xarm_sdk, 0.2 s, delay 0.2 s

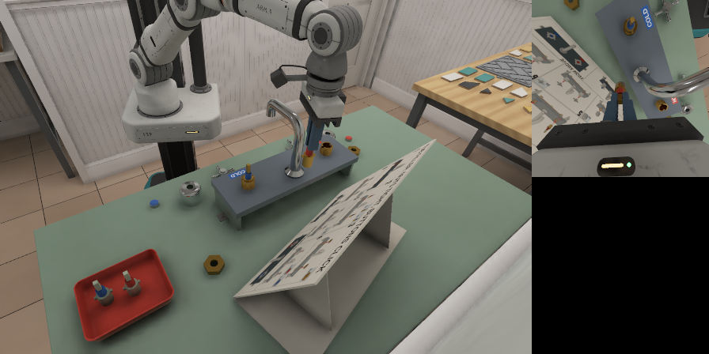R 606 401 1040, 1 -1 -100, -100 -4 -1, 8. Camera 1096 201 1414, -72 15 -68, 16 99 5
arm.set_servo_cartesian([606.4, 401.3, 1040.1, -179.7, -0.5, -87.5])
arm.set_gripper_position(58)

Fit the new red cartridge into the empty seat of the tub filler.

arm.set_servo_cartesian([542.6, 473.0, 1032.7, -179.8, -0.3, -73.8])
arm.set_gripper_position(54)
